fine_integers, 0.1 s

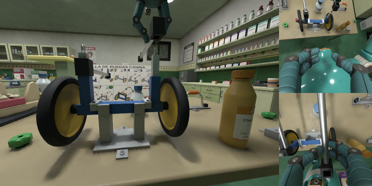R 484 -87 1193, 0 -1 -100, -1 -100 1, 8, tips 0 -13 145, 12 12 146, -12 12 146. L 183 81 1335, 33 -39 -86, -22 -92 33, 26, tips 0 22 145, 12 -21 146, -12 -21 146. Base. Head -8 9. Camera 199 -13 1074, 98 -14 -15, -14 -99 0
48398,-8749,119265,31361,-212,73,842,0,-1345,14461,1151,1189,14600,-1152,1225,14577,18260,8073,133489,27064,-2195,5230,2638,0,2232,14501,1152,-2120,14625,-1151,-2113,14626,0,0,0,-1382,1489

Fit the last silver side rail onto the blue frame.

48445,-8646,118894,31412,-499,518,0,0,959,13258,1151,-724,13711,-1152,-444,13790,18259,8074,133469,27064,-2198,5227,2663,0,2254,14489,1151,-2104,14615,-1151,-2098,14616,-3,-2,1,-1382,1489
